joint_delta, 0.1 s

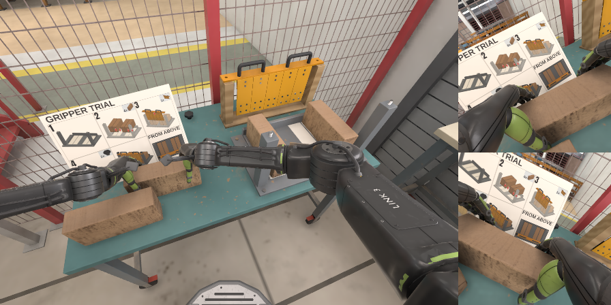R joints 68 2 -98 72 35 -44 79, 522 157 96, -2 26 -96, 94 33 8, 93, tips 15 -7 124, 21 101 125, 4 100 125, -13 101 121, -28 100 104. L joints 66 70 -102 112 17 -43 104, 476 309 102, 16 -22 -96, -94 -32 -8, 93, tips 15 7 124, 21 -100 126, 4 -101 126, -13 -101 122, -28 -100 104. Torso joints 457. Base. Head 0 50. Camera 101 3 681, 64 0 -77, 0 -100 0

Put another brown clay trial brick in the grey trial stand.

R500500500499500500500489t500506500i500494500m500495500r500495500l500496502 L500501500499500502500491t500495500i500504500m500504500r500505500l500502501 B500500500
